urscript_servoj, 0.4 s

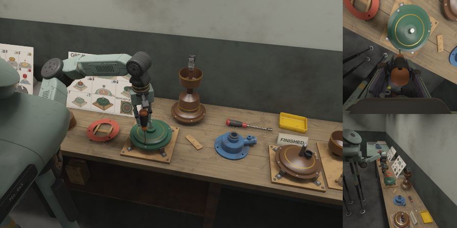R joints -22 107 66 114 64 104 52, 529 -250 229, 0 0 -100, 48 -88 0, 31. Torso joints 595. Base. Camera -224 -529 934, 74 16 -65, 22 -98 1
servoj([-0.3799, 1.8683, 1.1442, 1.9924, 1.1156, 1.8125, 0.9053])
rq_move(190)
set_torso([0.595])
set_base([0.000, 0.000, 0.0000])

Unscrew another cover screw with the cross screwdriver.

servoj([-0.3794, 1.8698, 1.1426, 1.9905, 1.1094, 1.8206, 1.8943])
rq_move(210)
set_torso([0.594])
